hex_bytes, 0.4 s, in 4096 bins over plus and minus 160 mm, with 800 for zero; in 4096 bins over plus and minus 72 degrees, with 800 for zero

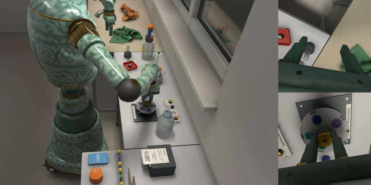R 116 922 974, 1 100 0, -98 1 -22, 28. L -139 808 1530, 0 100 1, -38 -1 92, 70. Camera 1004, 5 66 75, 100 -8 0

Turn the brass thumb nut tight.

8037FD8007FB807A0E9B88018018008008008005CC
